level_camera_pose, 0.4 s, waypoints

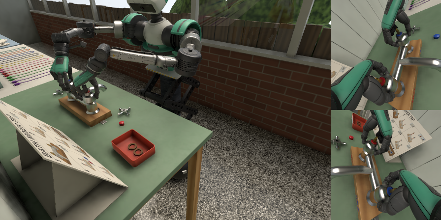R -482 424 857, -2 100 2, 7 2 -100, 48, tips 15 14 124, 24 76 125, 6 77 125, -10 43 56, -22 42 51. L -350 423 742, -2 100 2, 100 1 7, 47, tips 15 -14 124, 24 -75 125, 6 -77 125, -10 -43 56, -22 -42 51. Base. Camera 1380, -2 56 83, 100 4 0
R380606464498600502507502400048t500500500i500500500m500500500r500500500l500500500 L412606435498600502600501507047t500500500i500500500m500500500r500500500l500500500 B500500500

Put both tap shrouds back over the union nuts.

R380606464498600502507503400046i500501501 L412606435499600502600501507047t500501500i500499500r500500501
